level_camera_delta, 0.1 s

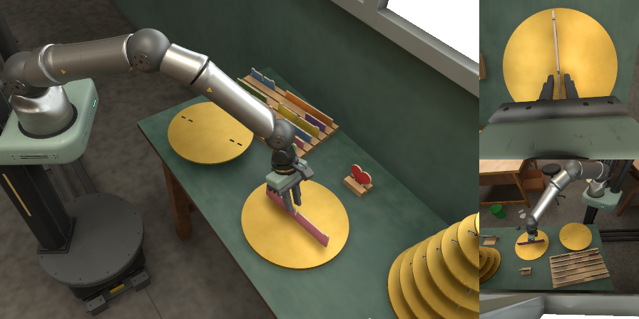R 150 980 687, 22 94 -26, -76 0 -65, 20. Base. Camera 1054, 0 76 65, 100 0 0

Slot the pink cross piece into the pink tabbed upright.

R498481523500499500500 B500500500
